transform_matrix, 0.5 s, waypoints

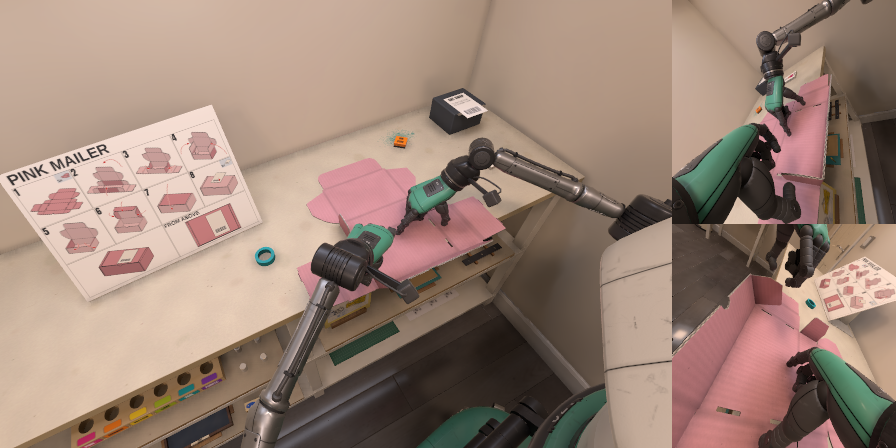R 558 -182 13, 1 0 -100, 39 92 0, 71, tips 15 -12 122, 15 105 124, 6 44 75, -10 40 66, -21 39 60. L 508 -2 83, 12 -14 -98, -43 89 -18, 29, tips 16 -16 107, 16 -77 107, 6 -44 74, -10 -40 66, -21 -39 60. Base. Camera 226 261 678, 54 -33 -77, -57 -82 -5
right matrix: -0.919 0.394 0.009 0.558 0.394 0.919 -0.001 -0.182 -0.009 0.002 -1.000 0.013; gripper: 0.071; thumb: 0.015 -0.012 0.122; index: 0.015 0.105 0.124; middle: 0.006 0.044 0.075; ring: -0.010 0.040 0.066; little: -0.021 0.039 0.060
left matrix: -0.895 -0.428 0.123 0.508 -0.442 0.886 -0.138 -0.002 -0.050 -0.178 -0.983 0.083; gripper: 0.029; thumb: 0.016 -0.016 0.107; index: 0.016 -0.077 0.107; middle: 0.006 -0.044 0.074; ring: -0.010 -0.040 0.066; little: -0.021 -0.039 0.060
base: 0.000 0.000 0.000

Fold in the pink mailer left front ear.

right matrix: -0.920 0.392 -0.015 0.556 0.392 0.920 -0.014 -0.185 0.008 -0.019 -1.000 -0.004; gripper: 0.056; thumb: 0.012 -0.007 0.123; index: 0.018 0.091 0.127
left matrix: -0.707 -0.647 0.285 0.522 -0.705 0.675 -0.216 0.063 -0.052 -0.354 -0.934 0.053; middle: 0.006 -0.044 0.075; ring: -0.010 -0.040 0.065
